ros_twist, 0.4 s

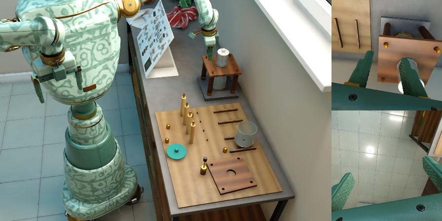R 430 -181 578, 1 0 -100, 0 100 0, 110. L 189 607 287, 8 12 -99, -87 50 0, 43. Base. Camera 1282 -358 1314, -59 39 -70, 53 85 3

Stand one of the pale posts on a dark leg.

right_twist: {linear: {x: 0.000, y: 0.000, z: 0.000}, angular: {x: 0.00, y: 0.00, z: 0.00}}
right_gripper: {position: 0.110}
left_twist: {linear: {x: 0.022, y: -0.071, z: -0.040}, angular: {x: 0.10, y: -0.07, z: -0.68}}
left_gripper: {position: 0.047}
cmd_vel: {linear: {x: 0.000, y: 0.000}, angular: {z: 0.000}}
